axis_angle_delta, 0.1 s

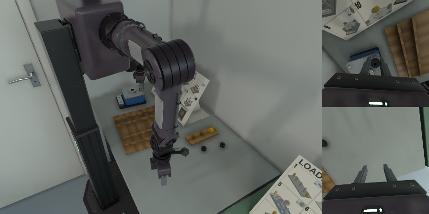R 66 -425 835, 0 0 -100, -41 -91 0, 48. L 316 166 862, 0 0 -100, -62 -78 0, 26. Base. Camera -214 -849 1590, 43 66 -61, 83 -56 -2

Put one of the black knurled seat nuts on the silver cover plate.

right position: 0.0 0.0 0.0
left position: 0.1 -0.1 -0.5; gripper: 0.0
base: 0.0 0.0 0.0
